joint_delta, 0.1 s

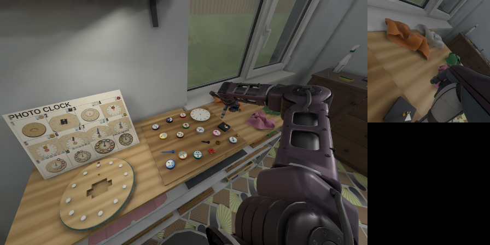R joints 115 69 -133 80 63 -73 97, 481 -539 122, 0 0 -100, 20 -98 0, 60, tips 13 -11 103, 13 88 104, 5 37 66, -9 34 59, -18 32 56. Torso joints 608. Base. Camera 123 -45 556, 64 -37 -67, -50 -87 0

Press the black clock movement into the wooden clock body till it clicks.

R499500500500500501500498t500503501i500498500m500499498r500500498l500500495 B500500500
